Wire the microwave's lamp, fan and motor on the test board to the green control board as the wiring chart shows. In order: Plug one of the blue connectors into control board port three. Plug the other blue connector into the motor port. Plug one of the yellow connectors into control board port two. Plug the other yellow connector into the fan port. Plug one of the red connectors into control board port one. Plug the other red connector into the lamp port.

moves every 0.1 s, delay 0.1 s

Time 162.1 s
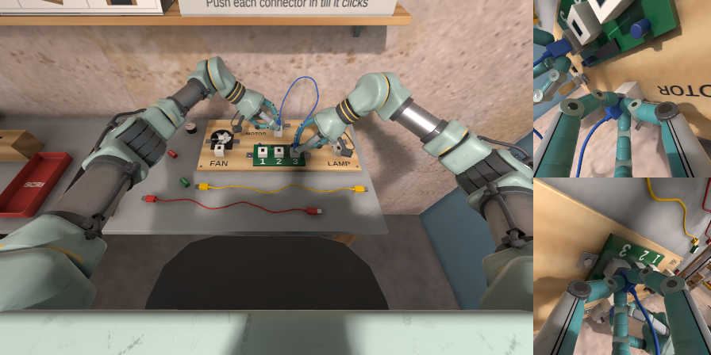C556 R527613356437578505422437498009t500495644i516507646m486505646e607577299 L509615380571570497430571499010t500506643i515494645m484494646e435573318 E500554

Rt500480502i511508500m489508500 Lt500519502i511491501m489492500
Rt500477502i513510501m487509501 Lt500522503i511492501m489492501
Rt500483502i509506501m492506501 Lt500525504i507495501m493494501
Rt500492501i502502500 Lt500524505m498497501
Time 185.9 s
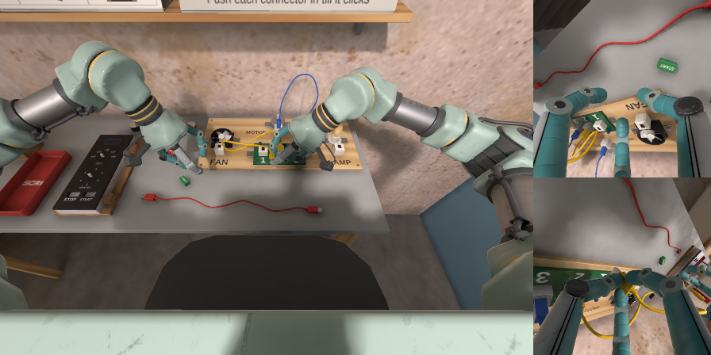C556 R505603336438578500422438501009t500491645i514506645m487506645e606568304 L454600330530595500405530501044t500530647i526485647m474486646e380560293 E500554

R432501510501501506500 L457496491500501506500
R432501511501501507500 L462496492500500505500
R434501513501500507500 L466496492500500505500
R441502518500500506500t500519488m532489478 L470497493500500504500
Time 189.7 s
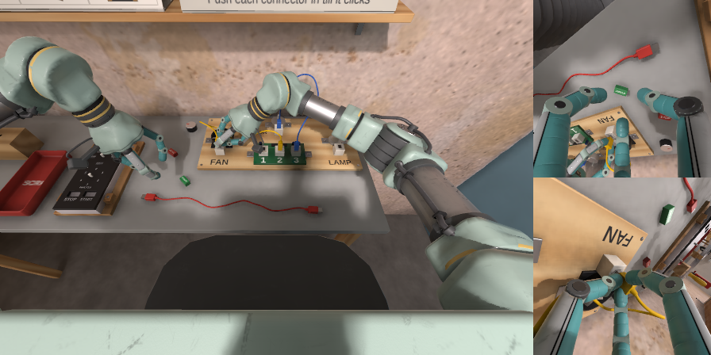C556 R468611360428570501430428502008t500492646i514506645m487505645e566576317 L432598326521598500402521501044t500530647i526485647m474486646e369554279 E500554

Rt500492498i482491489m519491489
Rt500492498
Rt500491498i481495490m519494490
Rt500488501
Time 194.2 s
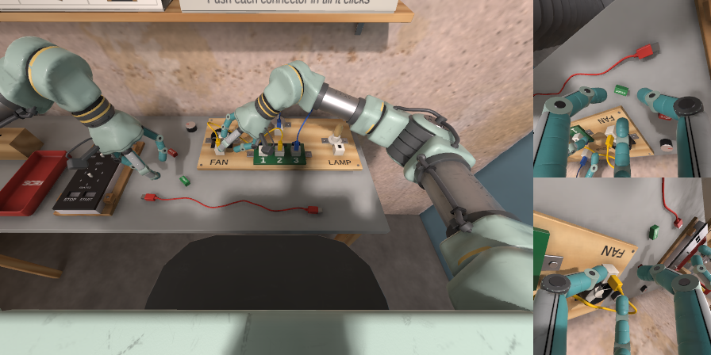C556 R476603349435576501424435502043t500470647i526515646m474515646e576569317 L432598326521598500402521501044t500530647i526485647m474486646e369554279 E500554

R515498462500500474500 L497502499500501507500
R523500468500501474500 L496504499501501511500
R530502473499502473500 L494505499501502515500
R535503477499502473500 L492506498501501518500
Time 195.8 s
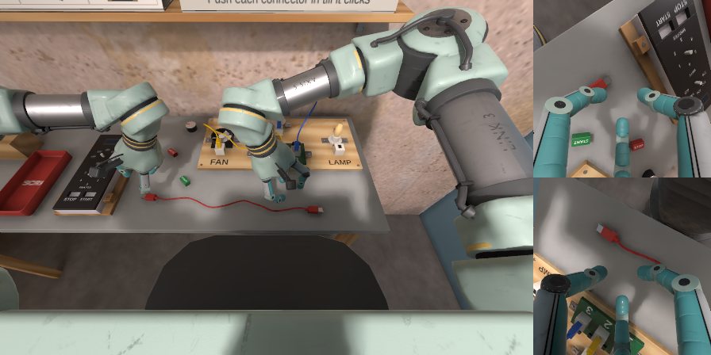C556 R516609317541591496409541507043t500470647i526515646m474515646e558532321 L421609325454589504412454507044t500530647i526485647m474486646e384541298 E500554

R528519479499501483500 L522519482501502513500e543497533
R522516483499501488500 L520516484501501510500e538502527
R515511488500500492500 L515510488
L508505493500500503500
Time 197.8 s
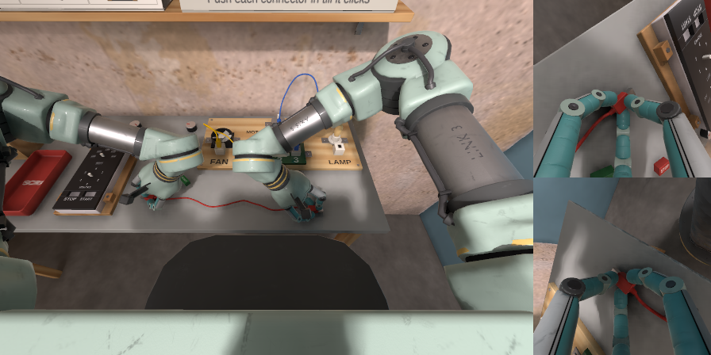C556 R531622309561579494422562508015t500487647i515506646m484507646e555540322 L423621319439579506421439508013t500511647i516493647m486494647e397543308 E500554

Rt500505500i500503500 Lt500492495i487505494m513506493
Rt500505497i492498496m508498497 Lt500491494i485506493m515507492
Rt500513491i480491488m520491489 Lt500495497i490504496m511505496
Rt500512492i481491489 L501500499500499500500t500495497i490504495m511504495
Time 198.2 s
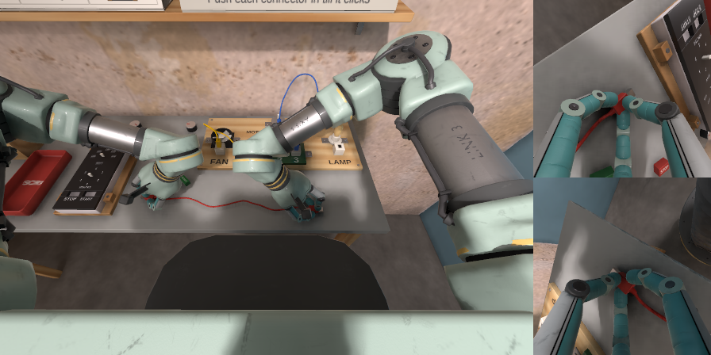C556 R532622309561579494422562508011t500490646i514506646m485506646e555540322 L423621319439579506422438508010t500509646i515494646m487494646e397543308 E500554

Rt500512493i481491489 Lt500494497i488504495m513504494
Ri480491489m520492489 Li487505494m514505493
Rt500513493i479491488m521492488 L501500499500500500500t500493496i486505493m515505492
R500498499t500514492i479491487m522491487 L501499499t500492496i485506493m516506492
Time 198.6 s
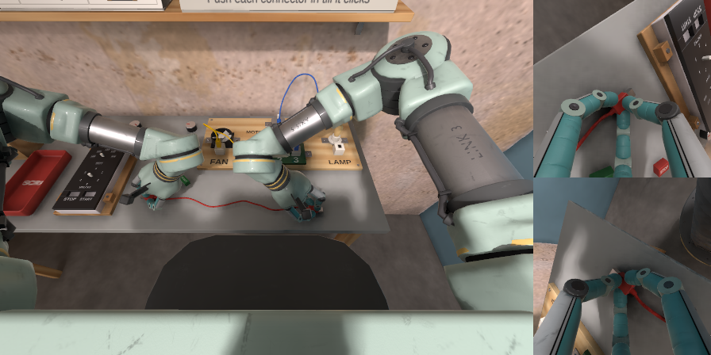C556 R532622309561579494422562508009t500491645i513505645m486505646e555540322 L423621319439579506422438507010t500509645i515494646m487495646e397543308 E500554

R501496499t500515491i478490486m523491486 L501496499t500491495i484506492m517506491
R500490499500500501500i477490485m524490485 L501490498500500499500t500491495i482506491m518507490
R501483499500500502500t500516490i476489484m525490484 L501483498500500498500t500491495i481506490m519507489
R500477499501500506500 L502477498500499494500i479507488m520508488
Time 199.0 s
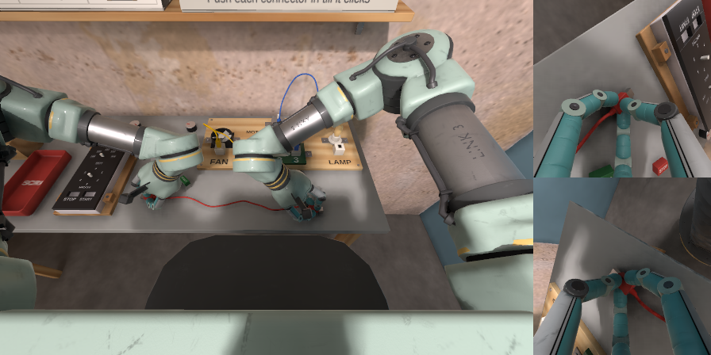C556 R532620308561579494421561507009t500491645i513505645m486505645e555540321 L423620319439579506421439507007t500505643i515495646m487495646e397543308 E500554

R500474498501499511500t500518489i474488483m526489483 L502473499500499489500i478508488m522508487
R501473500501498516500i473488482m527489482 L507473501499498484500t500493496i477508486m523508486
R505475503501498521500t500519488i472488481m528488481 L514474503499498479500i476508486m524508485
R511478510501498524500i472487480m529488480 L527477508499498476500t500492496i475508485m525509484
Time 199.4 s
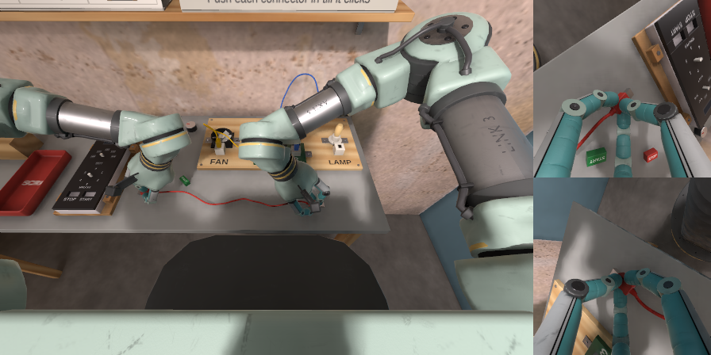C556 R531613309552586496415552507009t500491645i513505645m486505645e562534321 L424613319449586504415449506006t500505643i514495646m487495646e391539304 E500554

R519482518501498526500t500520487i471487479m530487479 L541481513499498475500t500491495i474509484m526509483
R525485524501498526500t500521486i470487478m531487478 L554484518499499474500i473509483m527509482
R530487528501499526500 L562486521499499474500t500491495i472510482m528510481
R532489530501499527500 L566488522499499473500t500490494i471510481m529510480
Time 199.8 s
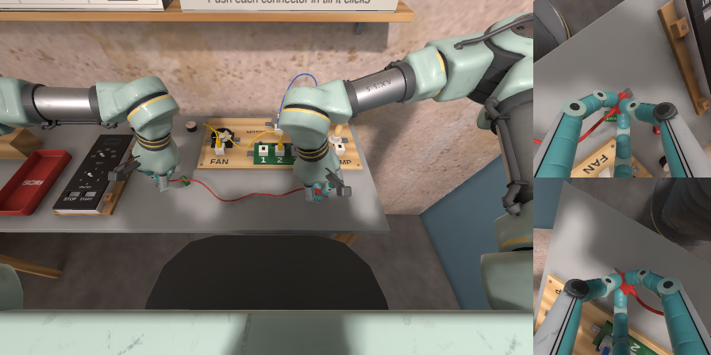C556 R536608314526596498404526506008t500491645i513505645m486505645e584532316 L437608323473596502404473505006t500504643i514495646m487495646e387540300 E500554

R532490530501499527500 L567489522499499473500i470510480m530511479
R532491530501499527500 L567490522499499473500t500489493i469511478m531511477
R532493531502499526500 L567492522500499473500i468511477m532511476
R532494531502499526500 L567494522500499473500t500488493i467511476m533512475
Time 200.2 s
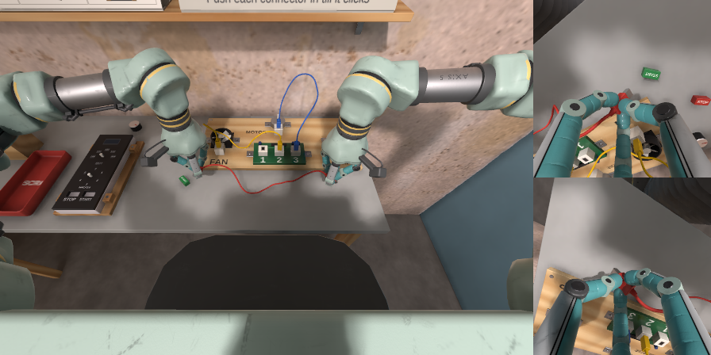C556 R543606323501600498400501505008t500491645i513505645m486505645e609536303 L456605329498600501400498505005t500504643i514495646m488495646e391547304 E500554

R533496531502498526500 L567496522500499473500i466512475m534512474
R532497531502498526500 L566497522499499473500
R531498532501499526500 L565498523499499473500t500489493i466512474
R528499536502499525500 L558499526499499475500i465512474m535512473
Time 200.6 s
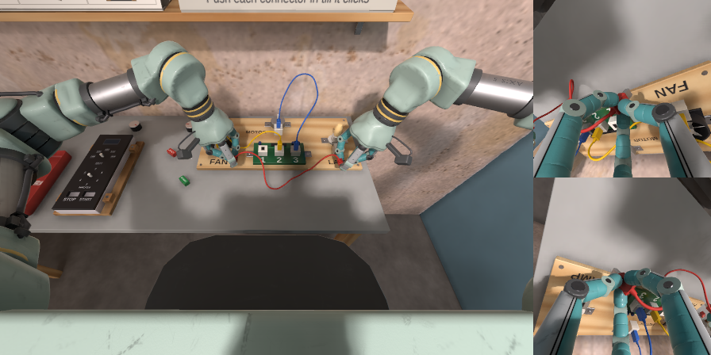C556 R554604334469595500405469503008t500491645i513505645m486505645e624544290 L481604337530595499405530503005t500503643i514495646m488495646e398557309 E500554

R523501541502500522500 L546501530500499477500
R516503545502499519500 L531503534500499481500
R508504546501499515500 L516505537500499485500t500490494i466511475m534511474
R503504541501499511500 L506505534500499489500
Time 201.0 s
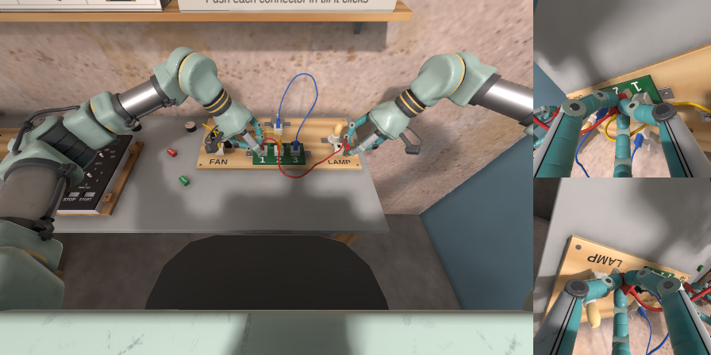C556 R560605347448585501415448501008t500491645i513505645m486505645e627550286 L496604347551586499414551502005t500503643i514495646m488495646e406567311 E500554

R500503531501500507500 L501504528500499492500t500484489i470515478m530516477
R499502519 L499503518501499495500
R499500509t500520487m531488478
hold
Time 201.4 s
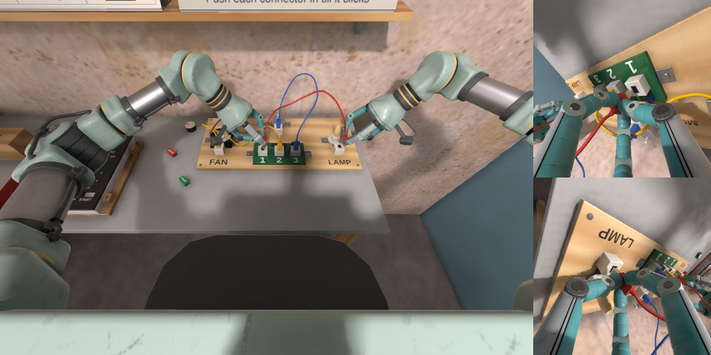C556 R561606357441581501419441501008t500491645i513505645m486505645e623553291 L497606355559581499419559501004t500503643i514495646m488496646e409571312 E500554

hold
L499499500
Ri469488478m532488477
hold
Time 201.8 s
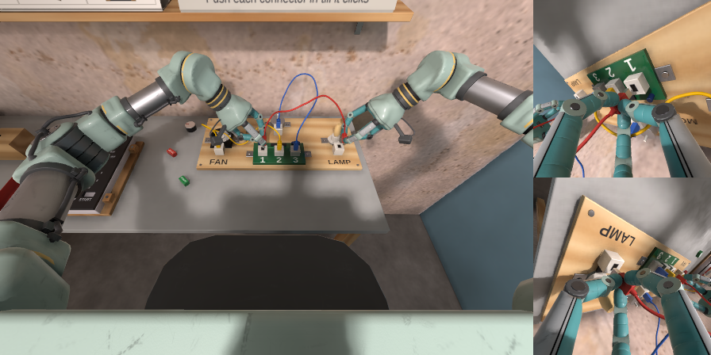C556 R561606358441581501419441501008t500491645i513505645m486505645e622554292 L497606356559581499419559501004t500503643i514495646m488496646e409571312 E500554

hold
R498498498
L498498498
R498498499
L498498499
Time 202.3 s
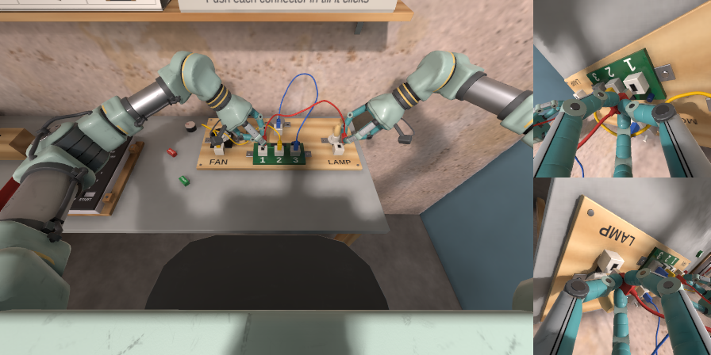C556 R561606358441581501419441501008t500491645i513505645m486505645e622554292 L497606356559581499419559501004t500503643i514495646m488496646e409571312 E500554

hold
hold
hold
R499499498500500503500
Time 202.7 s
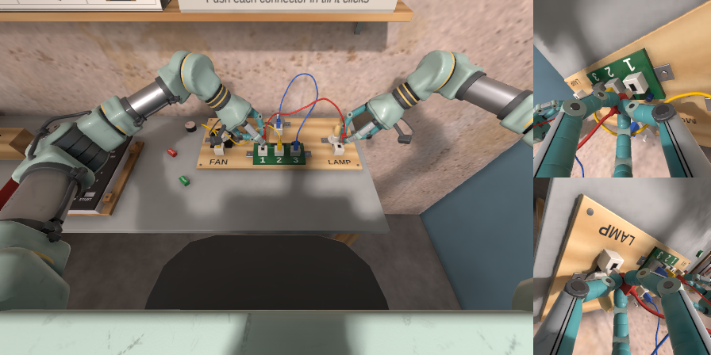C556 R560606358441581501419441501008t500491645i513505645m486505645e622554292 L497606356559581499419559501004t500503643i514495646m488496646e409571312 E500554

R499500498499500506500
R499501498499500510500
R499502499499500513500
R499502499499500513500
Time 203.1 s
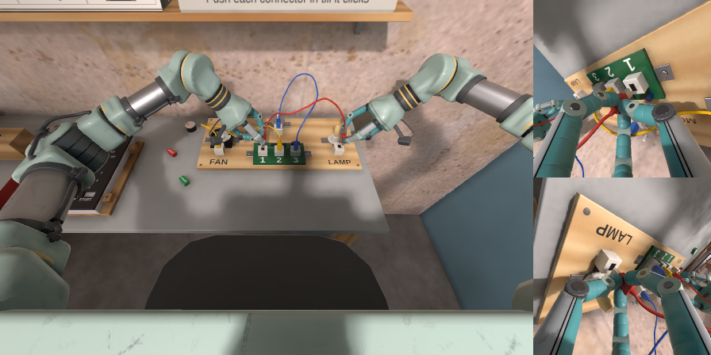C556 R560606358436576501424436501008t500491645i513505645m486505645e622555291 L497606356559581499419559501004t500503643i514495646m488496646e409571312 E500554

R499501499500500511500
R499500499500500507500
hold
hold
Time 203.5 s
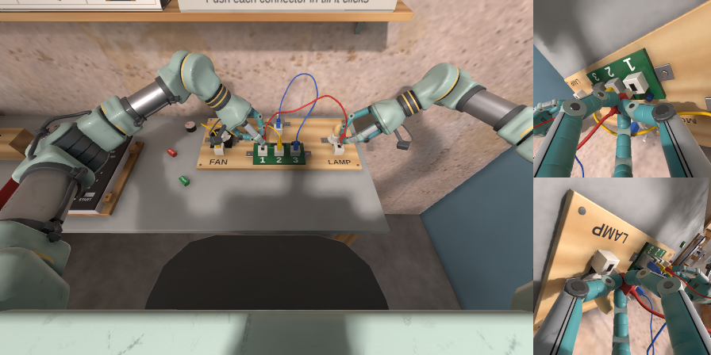C556 R560607358427569500431427501008t500491645i513505645m486505645e623559290 L497606356559581499419559501004t500503643i514495646m487496646e409571312 E500554

Rt500519488i469488478m533489476
hold
hold
R499500498 L498500499500500499500
R498501498499500500500 L497501498500500498500
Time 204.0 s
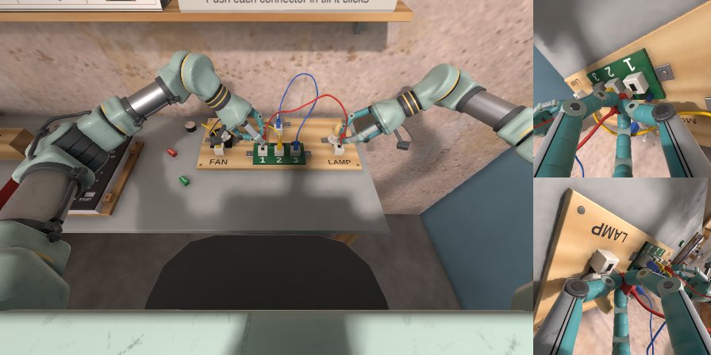C556 R560607358427568500432427501008t500491645i513505645m486506645e623559290 L497606356559581499419559501004t500503643i514495646m487496646e409571312 E500554

R498503498 L496503498500500497500
R498504499 L496505498500500497500
R498506499 L497507498
R499508499 L498508499500500498500
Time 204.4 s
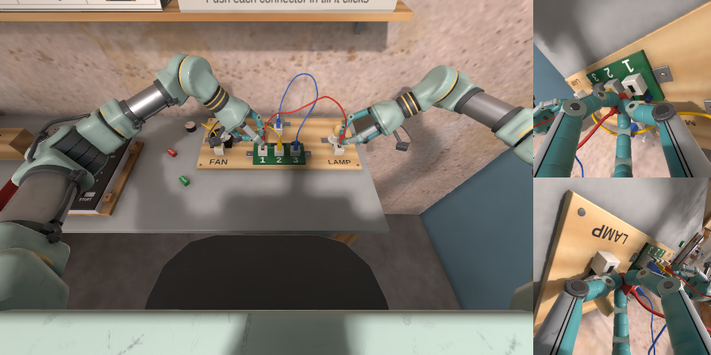C556 R560608358427568500432427502008t500491645i513505645m486506645e622560290 L496607356561579499421561501004t500503643i514495646m487496646e408573311 E500554

R499508499 L499507499
R499507499 L499507499
R499505498
Ri469489479m532488477
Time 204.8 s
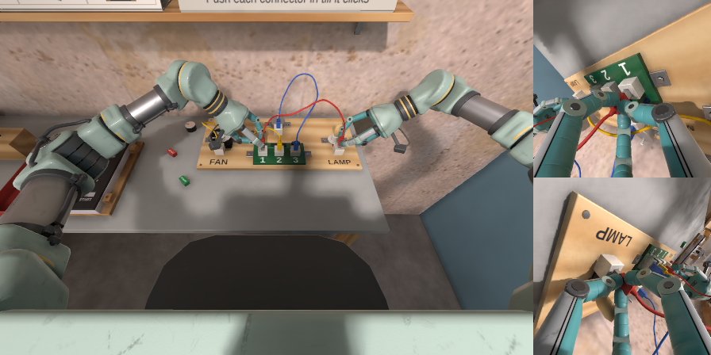C556 R560610358427568500432427502008t500492645i513505645m487506645e622561291 L496609356562578499422562501003t500501642i514495646m487496646e408575310 E500554

hold
hold
hold
hold
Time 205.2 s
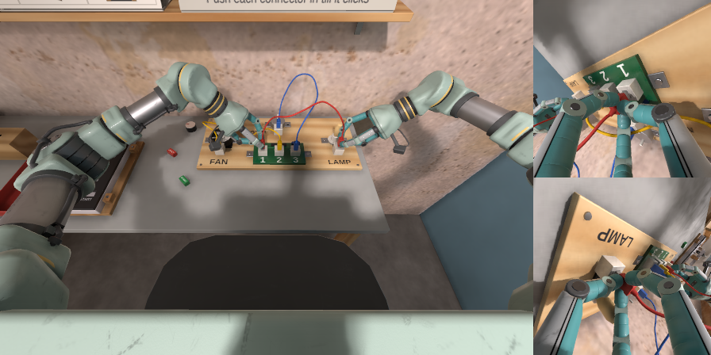C556 R560611358427568500432427502008t500492645i513506645m486506645e622561291 L496610357562578499422562501003t500501642i514495646m487496646e408575310 E500554

hold
hold
hold
Rt500517489i469488478
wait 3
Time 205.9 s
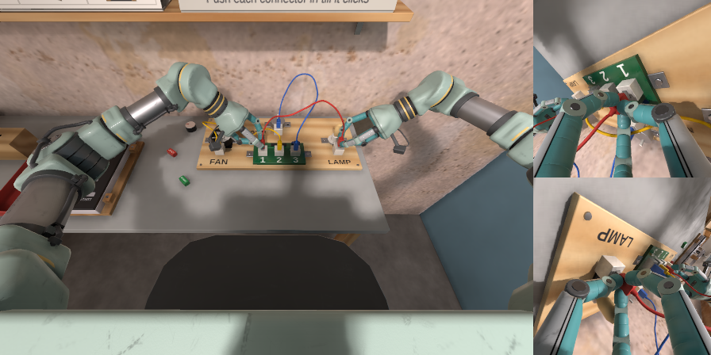C556 R560611358427568500432427502008t500492645i513506645m486506645e622561291 L496610357562578499422562501004t500501642i514495646m487496646e408575310 E500554

hold
Rt500513492m533489476
Rt500492498i480493489m522493488
hold
Rt500491498
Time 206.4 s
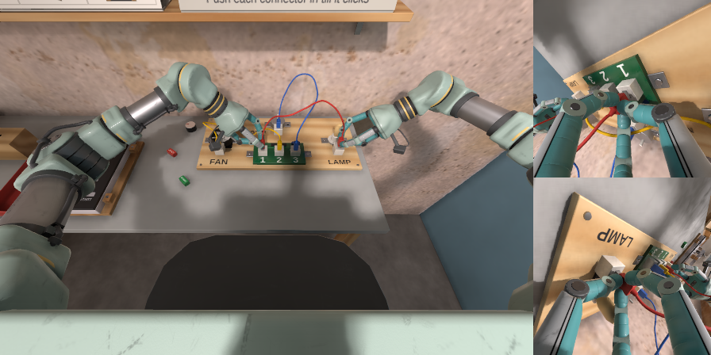C556 R560611358426568500432426502009t500491644i513505645m486506645e622561291 L496610357562578499422562501004t500501642i514495646m487496646e408575310 E500554

Rt500488501i479495489
Rt500494502
Rt500498502i483496491m517496491
hold
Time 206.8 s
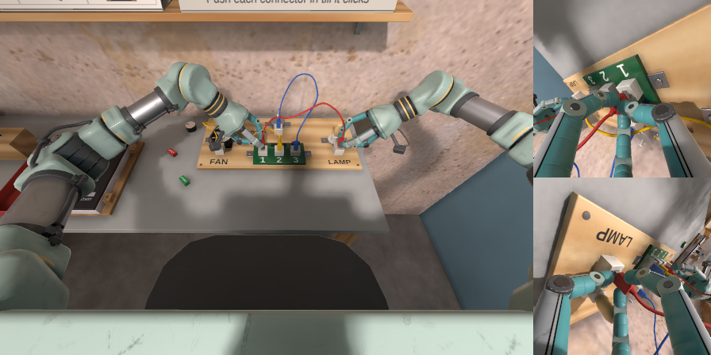C556 R560610358426568500432426502016t500480644i513504645m486505645e622561291 L496610357562578500422562501004t500501642i514495646m487496646e408575310 E500554

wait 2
R499505499 L501503498
R499508499 L501506499
R499511499 L501510499
R498514498 L501512499
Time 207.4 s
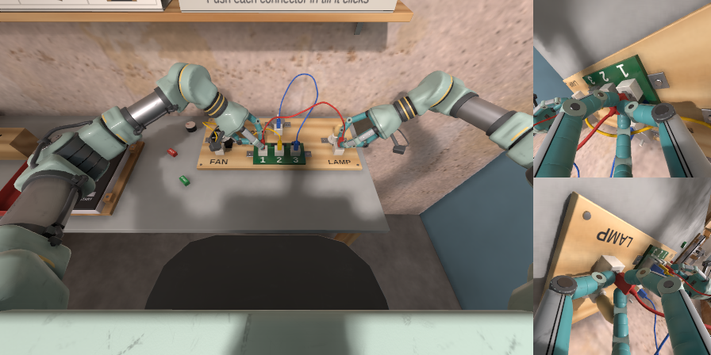C556 R560611359426568500432426502015t500482644i513504645m486505645e622562291 L496610357562578500422562501003t500501642i514495646m487496646e408575310 E500554

R498514498t500496502 L502512499
Rt500493504 L502512499
R498513499499499499500t500490505
R498511499t500486506 L502507499
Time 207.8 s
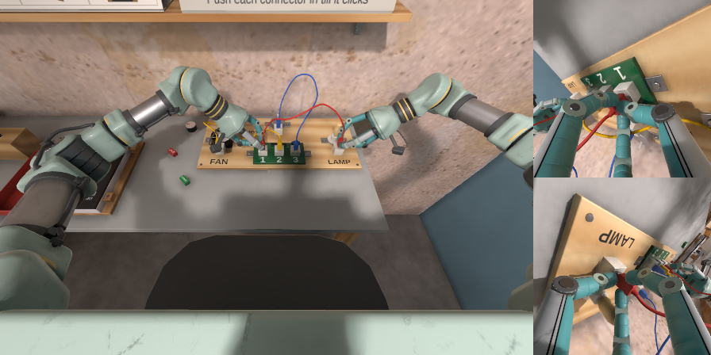C556 R560612359426567501433426502014t500485643i514506645m487507645e622562292 L496612358563578500422563501003t500501641i514495646m487495646e408577311 E500554

R498509499t500482507 L502504499
R498506499t500479507 L501501499
R498504499 L501498499
R499502498 L501496499
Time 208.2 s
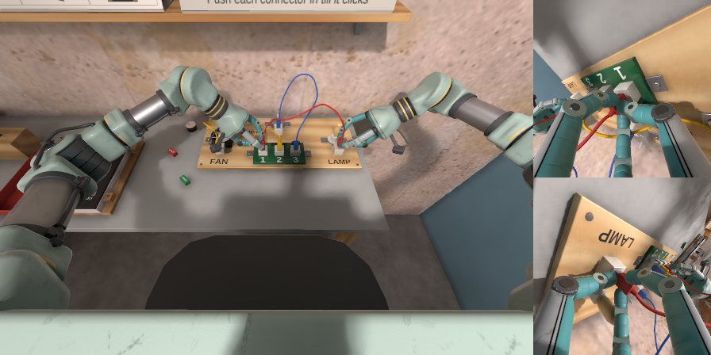C556 R560611359426568500432426501014t500483643i514505645m486506645e622562292 L496611358562578500422562501003t500501641i514495646m487495646e408576311 E500554

R499502498
hold
L500497498
hold
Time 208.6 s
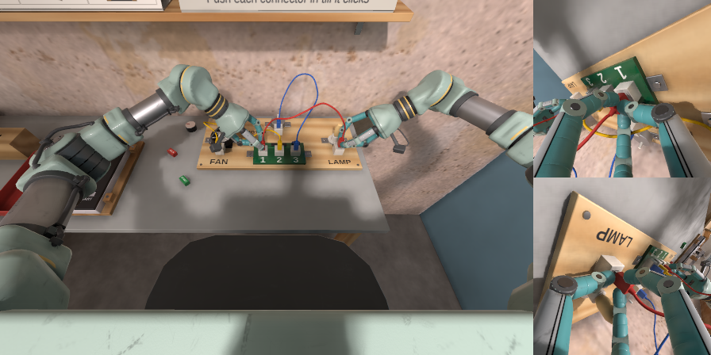C556 R560610358427568500432427501015t500481644i514503645m486504645e622561291 L496611357562578499422562501004t500502642i514496646m487496646e408576310 E500554

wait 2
R499503498500500496500
R499502498500500492500
R498500498500500488500
R498499499500500485500
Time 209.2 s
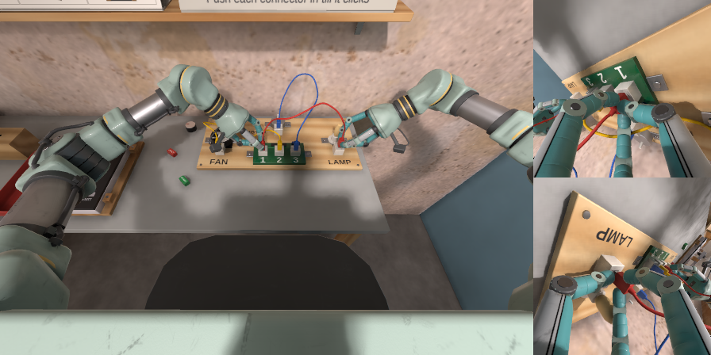C556 R559610358429570500430429501015t500481645i514503645m486504644e622561291 L496611356562578499422562501004t500502642i514496646m487496646e408576310 E500554

R499501498499500486500
R499504498499500488500
R500508498
R499510498500500496500t500511496
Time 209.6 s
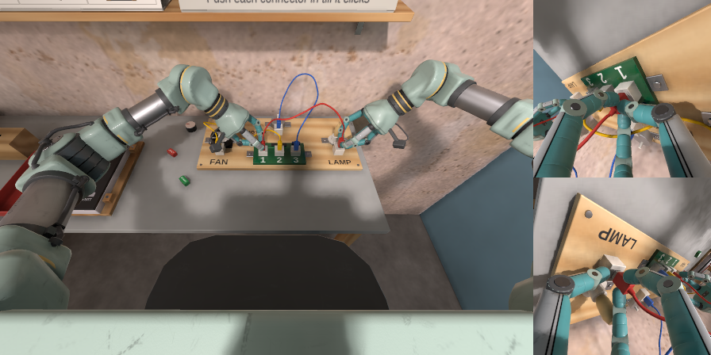C556 R559610358439579499421439502023t500468649i514503645m486504644e621556293 L496611356562578499422562501004t500502642i514496646m487496646e408576310 E500554

R499512498e495502505
R499512498i482495491m516495492
Ri485495493m514495493
Ri485496493m514496494
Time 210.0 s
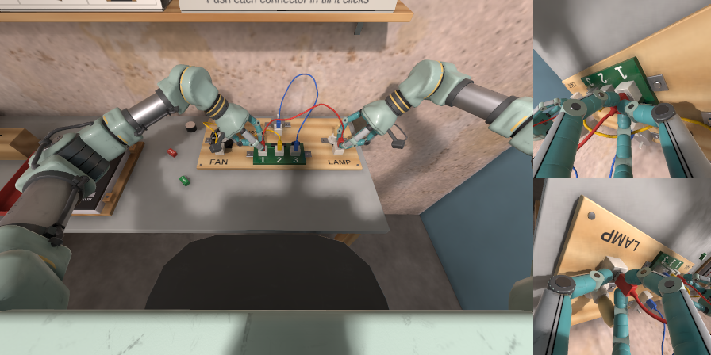C556 R559611358441581500419441501017t500478645i514504645m487505644e620556294 L496611357562578500422562501004t500502642i514496646m487496646e408576310 E500554

R499501498
R499497498
R499494498
R499492498
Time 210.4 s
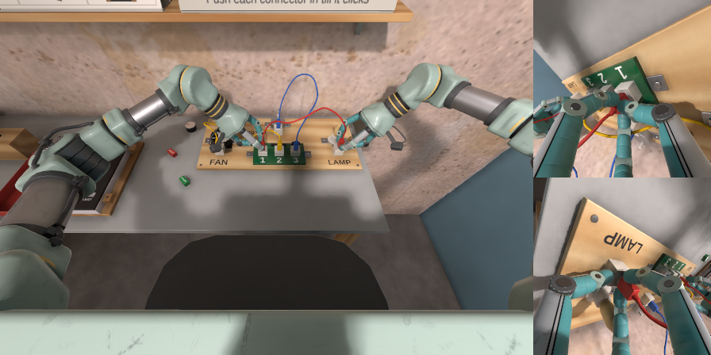C556 R559613358441581500419441501016t500479645i514503645m487505644e620556293 L496611356562578499422562501004t500502642i514496646m487496646e408576310 E500554

hold
Rt500502500
Rt500503499
Rt500504499
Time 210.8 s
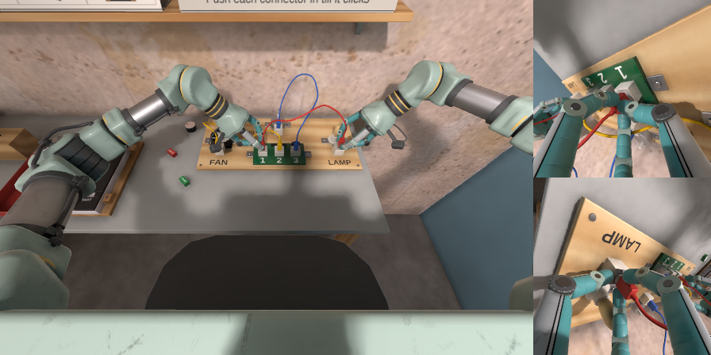C556 R559612357442581499419442502017t500479645i514502645m486504645e620555293 L496611356562578499422562501004t500502642i514496646m487496646e408576309 E500554

Rt500504498
hold
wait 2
R500500498
R500503498
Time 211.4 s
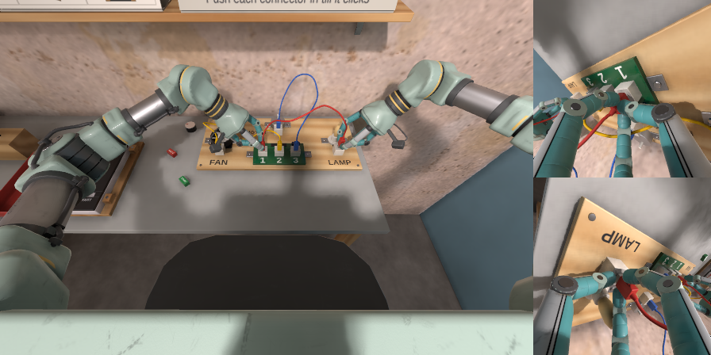C556 R559612357442581499419442502014t500483644i514502645m486504645e620555293 L496611356562579499422562501004t500502642i514496646m487496646e408576309 E500554

hold
R500503498
hold
hold
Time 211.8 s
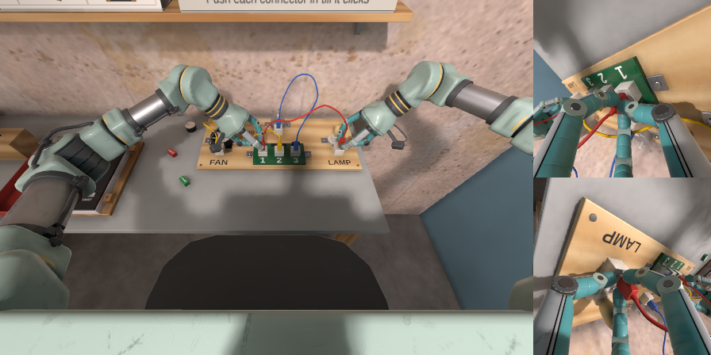C556 R559612358442581499419442502014t500483643i514502645m486504645e621555293 L496611356562578499422562501004t500502642i514496646m487496646e408576309 E500554

hold
hold
Rt500496502i488497494m513496494 Lm531514476
Rt500498501i494499498m506499498 Lt500491493i475511483m526511482
R499501498t500499500i500501500m500501500 Lt500508501i491502494m509502494
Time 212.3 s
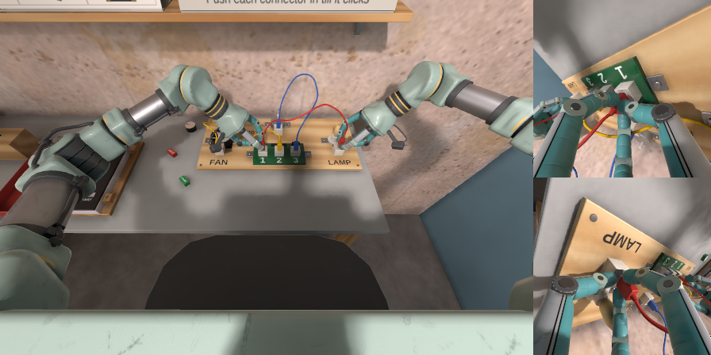C556 R559612358441581499419441502014t500483643i514502645m486504645e621556293 L496611356562578499422562501004t500502642i514496646m487496646e408576309 E500554

Rt500499500i501501500m499501500 L499498499t500522504i507492500m492492500
Rt500498500i501501500m499501500 Lt500524504i512489501m487489501
Lt500521503i513488501m486487501
Rt500499500 Lt500510501i508493501m491493501
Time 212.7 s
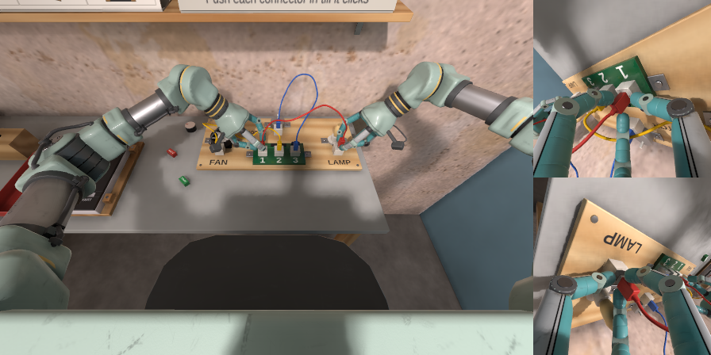C556 R559613358442581499419442502017t500482643i516503645m484505645e620556293 L496611356562578499422562501032t500524646i521489646m479489646e408576310 E500554

Li503498500m497498500
hold
Li499501500
R499498499 L498499499
R499497499500500502500m499500500 L494496498500500499500
R500495499501500505500 L488491497500500498500
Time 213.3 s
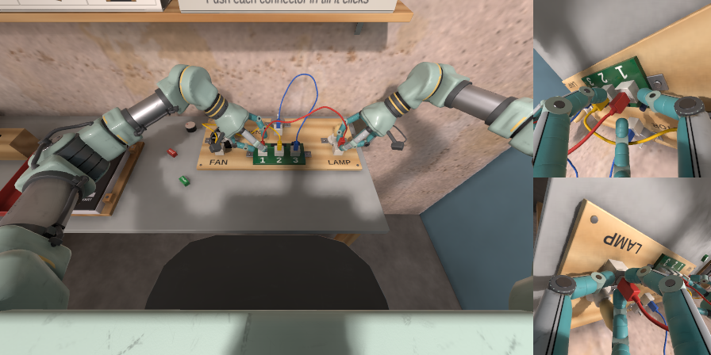C556 R559613358442581499419442502018t500481643i516503645m484505645e620556293 L496611356562578499422562501044t500530646i526485646m474485646e408576310 E500554

R500494499502500507500 L485488497500500497500
R500493499502501507500 L484487497500500496500
R500494499501501505500t500501500 L488489497
Rt500503500m501500500
